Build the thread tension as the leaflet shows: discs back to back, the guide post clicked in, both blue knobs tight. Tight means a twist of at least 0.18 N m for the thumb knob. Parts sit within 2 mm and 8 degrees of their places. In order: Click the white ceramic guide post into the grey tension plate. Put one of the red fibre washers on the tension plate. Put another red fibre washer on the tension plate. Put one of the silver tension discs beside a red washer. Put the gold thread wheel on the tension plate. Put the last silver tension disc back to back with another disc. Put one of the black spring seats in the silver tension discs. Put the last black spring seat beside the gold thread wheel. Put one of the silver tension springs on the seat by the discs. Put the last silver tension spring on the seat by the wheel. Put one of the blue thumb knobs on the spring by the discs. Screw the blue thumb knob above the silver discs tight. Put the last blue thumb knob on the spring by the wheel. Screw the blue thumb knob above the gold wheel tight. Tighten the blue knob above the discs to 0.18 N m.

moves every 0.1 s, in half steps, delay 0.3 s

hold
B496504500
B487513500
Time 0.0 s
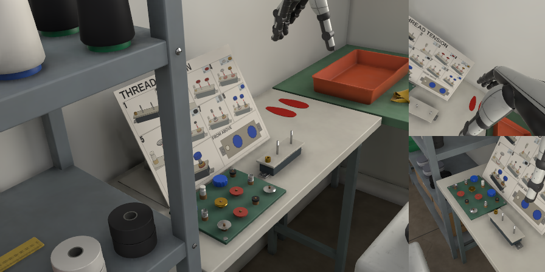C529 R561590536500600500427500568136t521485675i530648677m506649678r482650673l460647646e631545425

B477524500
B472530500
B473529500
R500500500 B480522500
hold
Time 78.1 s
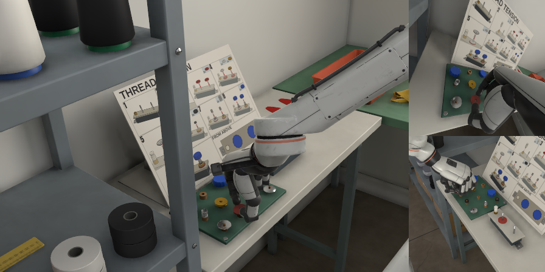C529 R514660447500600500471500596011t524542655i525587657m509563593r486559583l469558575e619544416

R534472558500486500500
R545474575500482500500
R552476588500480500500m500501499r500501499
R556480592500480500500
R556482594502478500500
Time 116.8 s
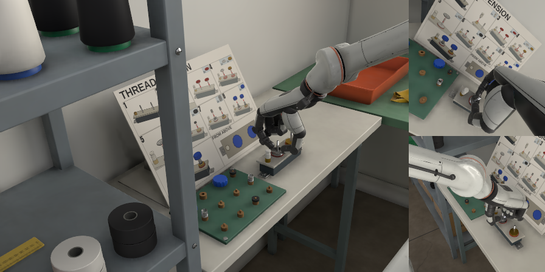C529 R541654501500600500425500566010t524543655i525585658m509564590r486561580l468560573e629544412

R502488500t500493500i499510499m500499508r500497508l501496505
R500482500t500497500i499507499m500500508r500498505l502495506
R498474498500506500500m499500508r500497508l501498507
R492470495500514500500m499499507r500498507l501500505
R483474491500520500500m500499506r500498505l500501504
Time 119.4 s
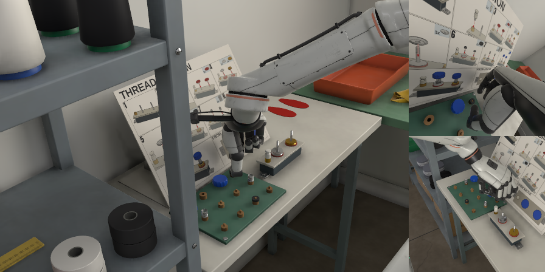C529 R512656487500600500498500600021t524537655i524597657m509562605r486557594l470555584e606546423

R500516502t500501500i500498500m499500500r499500500l500500501
R502512500t500500499i500499500m500500501l500500501
R502508500t500502499i500498499m500500499r500500499l500500499
R502504500t500503500i500497500m500500501r501500500l501500500
Rt500501500i500498500m500501500r500500499l501500499
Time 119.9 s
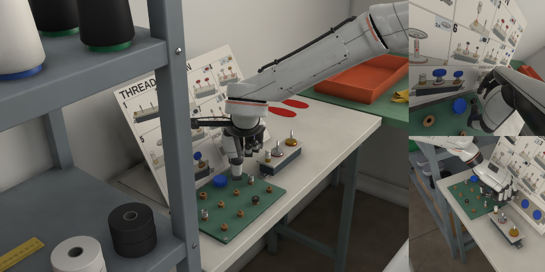C529 R512660487500600500498500600017t524539655i524594656m509562604r486557593l470555584e604547424

Rt500500501m500500501r500500501l500500501
Rt501500500i500499500
Rt500501500i500498500
Rt500504500i500495500
Rt500504500i501495500
Rt500504500i501495500
Rt500503500i501495500
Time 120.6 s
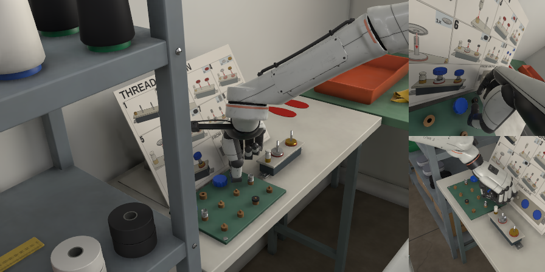C529 R512662488500600500498500600014t524541654i524591656m509561605r486557594l469555585e603547424

Ri500495500
Rt500503500i500495500
Rt500503500i500495500
Rt500504500i501495500
Rt500500499i500499499
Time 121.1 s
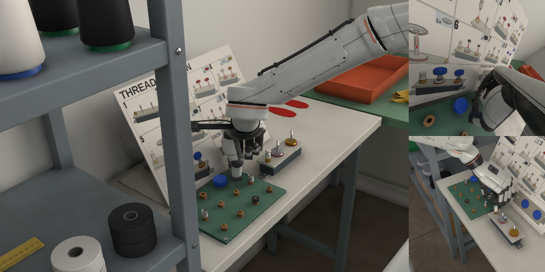C529 R512662488500600500498500600004t524547655i526583657m509561605r486557594l469555585e603547424

Rt500502498i500498498m500500499r500500498l501500498
Rt501503498i501497497m500500496r500500496l501501496
Rt501504499i501496499m500500495r500500496
Rm500500495r500500496l501501496
Rt500505499i500496499m500500495r500500496l500501497
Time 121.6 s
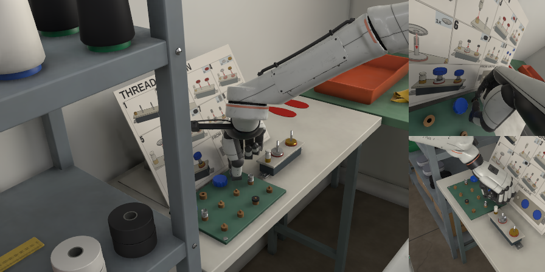C529 R512661488500600500498500600002t524548654i526581656m509561605r486557594l470555584e603547424

Rm500500496r500500496l500501497
Rt501507498i501495498m500500496r500501496l500501497
Rt501507497i501494498m500500496r500501496l500501497
R502496500
R502490500m500501496r499501496l500501497
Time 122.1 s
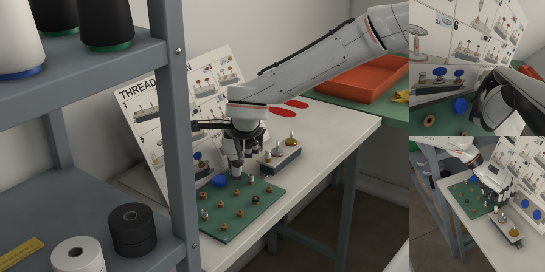C529 R512661488500600500498500600001t524548655i526580656m509562596r486557586l470557578e604547424

R502482500i501495498l500501497
R502474500500498502500t501504498i501497498m500502498r499502498
R508470503500494502500t501503499m500501501r500502500l501500501
R514468507500486500500m500500503r500501502l501499502
R523468512500476500500r500500503l501499503
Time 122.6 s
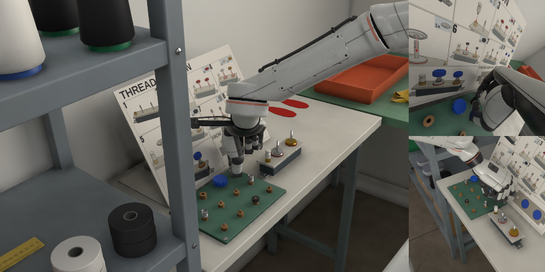C529 R512660488500600500498500600001t524549655i526580657m509563591r486558581l469559574e604547424

R535470514500470500500i500497499m500499502
R541470517500468500500t501504498
R543474519500466500500t501505498i500496498m500500499r500501498l500500499
R545478521500466500500m500501497r500501497l500501498
R545480521500466500500t501506497i501495497r500501497l500501497
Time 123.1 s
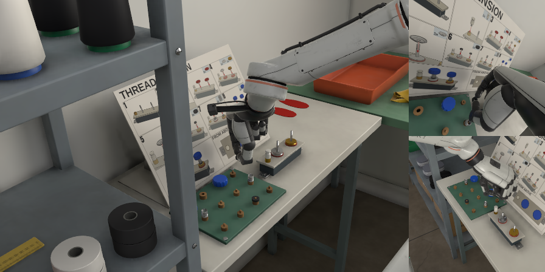C529 R517652490500600500481500598001t524549655i526580657m509563593r486559584l469558576e615545421

R545480519500466500500i501494497m500501497r500501498
R543482519500468500500r499501498
R541484519500470500500
R541486521500470500500
R541490519500472500500
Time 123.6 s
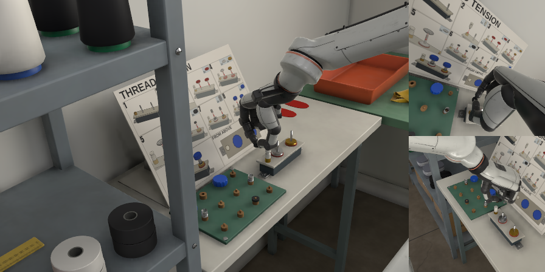C529 R529645495500600500447501585001t525549655i526580657m509564590r486561580l469559573e628544414

R541492519500472500500
R531498516500478500500
R517508509
R508512503
hold
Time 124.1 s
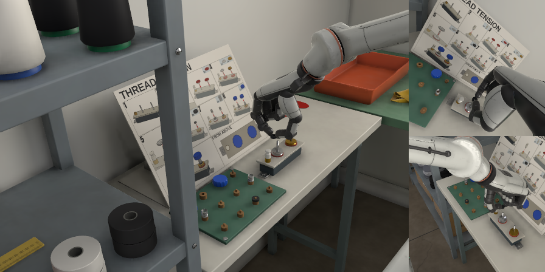C529 R540642501500600500426500568001t525549655i526580657m509564589r485561580l469559573e632544409

Rt501504498i501496498
Rt500503499i500497499m500500501r500500501l501500501
Rm500499503r500499502l501499502
R502502500m500499504r500499503l501499503
R502504502m500499504l501499502
R502506502
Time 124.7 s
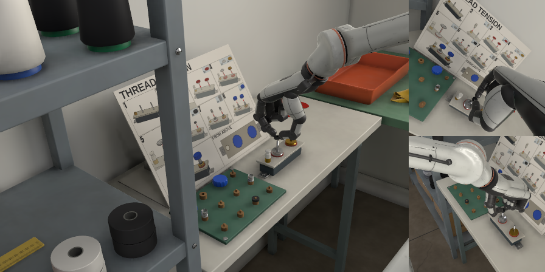C529 R541644501500600500425500566001t525549655i526580657m509564589r485561580l469559573e632544409

R500504500i501497498r500499501l501499501
R500504500
R500504500
R502506500
R502506498
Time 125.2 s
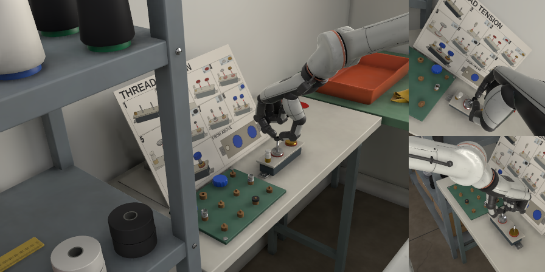C529 R541645502500600500425500566001t524549655i526580657m509562594r485560583l469558576e631544409

R502506500
R500504500t501503499
hold
Rm500500501
hold
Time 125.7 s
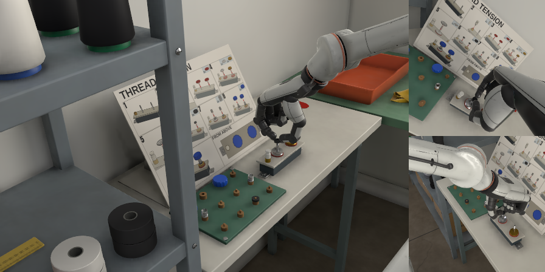C529 R541647502500600500425500566001t524549655i526580657m509562594r486559584l469557576e631544410

R502504500
R504512500
R504520500
R500524502
R500524500
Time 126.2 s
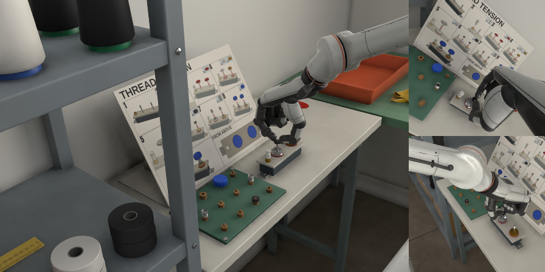C529 R541648502500600500425500566001t525549655i526580657m509562595r486559584l469557576e631544410

R500516500
hold
R502500498
hold
R500500500
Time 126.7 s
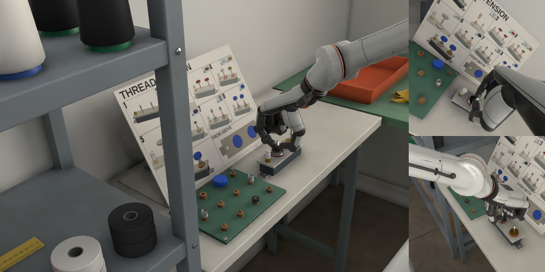C529 R542653502500600500425500566001t525549655i526579657m509562595r486559584l469557576e629544412

hold
R500498500t500502499i500499499
R502496500t500501500i500500501
R502496500t500499500i500501500
R500496500t500498500i500502500
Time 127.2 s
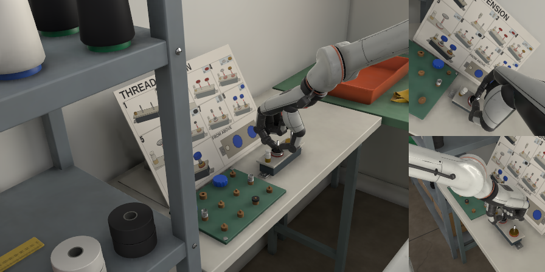C529 R542653502500600500425500566001t525549655i526580657m509562595r486559584l469557576e629544412

R500496500t500496500i500503499
R500496500t500492500i499510500m500499504r500498504l501499503
R502492500i499510500m500499507r500499507l501498504
R502486500t500497500i499507500m499500508r500499506l501498504
R498480494r500501504l501499503
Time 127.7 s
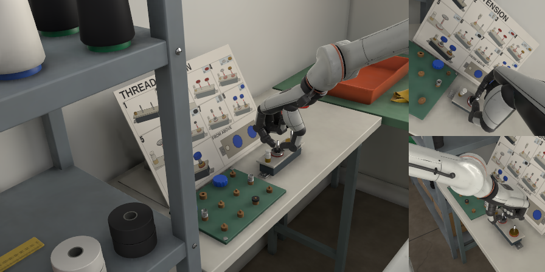C529 R542653502500600500425500566005t525546655i526582657m509562595r486559584l469557576e629544412

R495476486m500500503r500500503l500500503
R488478471500504500500i499500500m500500502r500500503
R481484453500506500500l500500502
R472492432500508500500
R465498420500510500500
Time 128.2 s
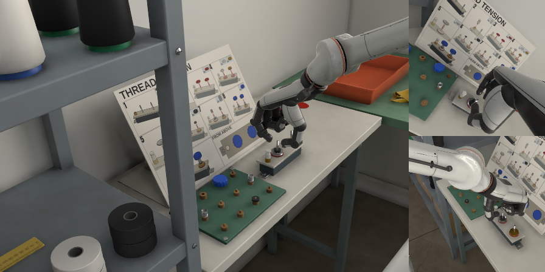C529 R541648500500600500425500566013t525542655i525591657m509562604r486558592l470555583e631544410

R460504409500512500500l501501501
R460508407498512502500
R460514407498512502500
R463520415498510500500
R471526430498508500500
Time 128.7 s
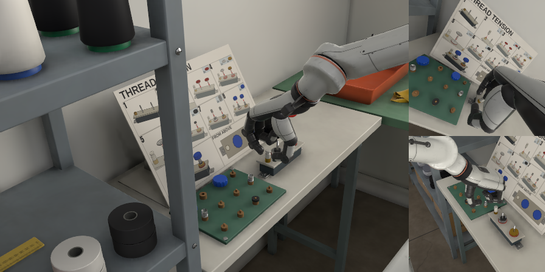C529 R533647482500600501431500573013t525542655i524592657m509562605r486558594l470555584e639545407

R479530449496508500500
R488530469
R493526486
R498516496498500502500
hold
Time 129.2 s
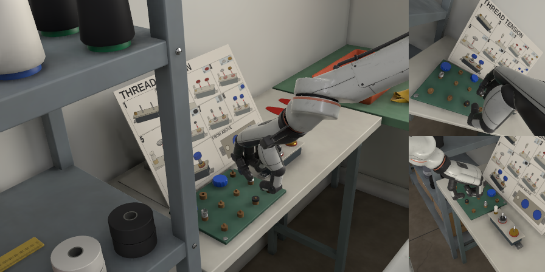C529 R524653461500600501439499579013t525542655i524592657m509562605r486558594l470556585e639545412

hold
R502500500
hold
hold
R502506500
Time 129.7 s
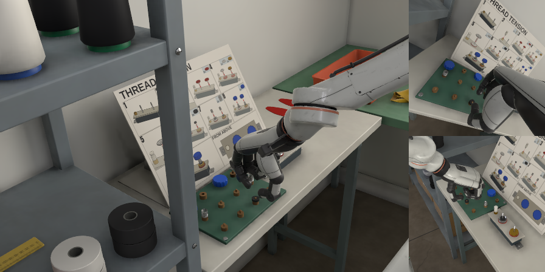C529 R523656459500600500439500579013t525542655i524592657m509562605r486558594l470556585e637545413

R502514498500502500500
R502518498
R502516498
R502512500
R502508502
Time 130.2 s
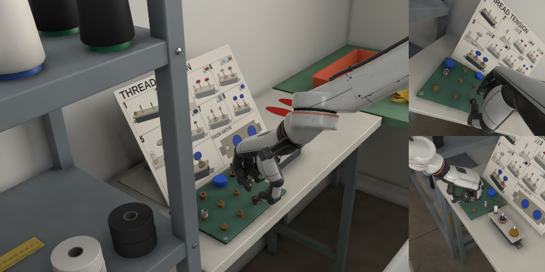C529 R523659459500600500440500580013t525542655i524592657m509562605r486558594l470556585e636544413

hold
hold
hold
Rt500505500i501495500
R500500498
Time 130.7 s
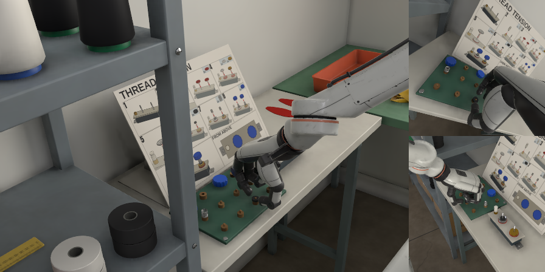C529 R524661459500600500440500580013t525542655i524592657m509562605r486558594l470556585e634544414

Ri501495500
Rt499502500i500495500
R500498502t499502500i500495500
Rt500503500i501494500
Rt500503500i500494500
Rt500504500i500494500
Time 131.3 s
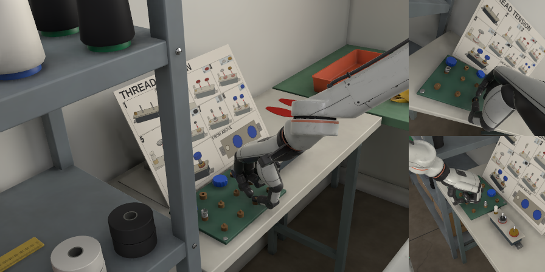C529 R523662458500600500440500580005t524547655i525585657m509562605r486558594l470556585e634544414

Rt500501499i500498499
Rt501503498i501497497m500500498r500500497l500500498
Rm500500496r500500496l500500496
Rt501505498i501495498m500500495r500500496
Rm500500495r500500496l501501496
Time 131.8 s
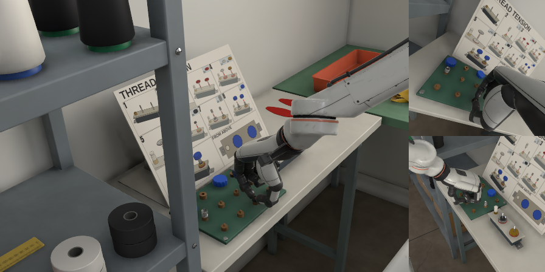C529 R523661459500600500440500580001t524549655i526581658m509562605r486558594l470556585e634544414

Rt501506498i501494498m500500495r500500496l501501496
Rt501507497m500500496r500501496
Ri501494497m500500496r500501496l501501497
Rm500500496r500501496l500501497
R502498500m500500496r500501496l500501497
